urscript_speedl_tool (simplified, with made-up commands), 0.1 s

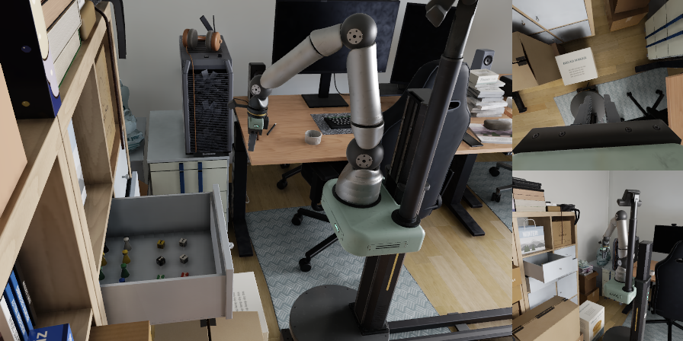R 17 774 1375, -11 99 0, -3 0 100, 23. Base. Camera 1770, 2 54 84, 100 -4 0

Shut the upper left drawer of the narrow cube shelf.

speedl(in_tool([0.104, -0.215, -0.021, 0.04, 0.25, 0.02]), a=5)
rq_move(203)
set_base([0.000, 0.000, 0.00])
